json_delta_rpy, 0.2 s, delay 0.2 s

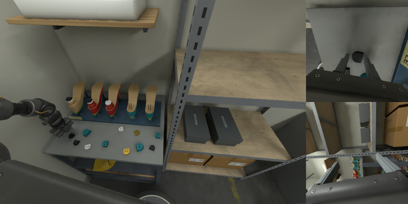R 75 -215 -26, 99 9 10, 11 -11 -99, 110. L 367 653 24, 0 0 -100, 99 -10 0, 46. Base. Camera 128 19 751, 67 16 -73, 23 -97 0

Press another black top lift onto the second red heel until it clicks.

{"left": {"position": {"x": -0.1, "y": 0.0, "z": -0.4}}}
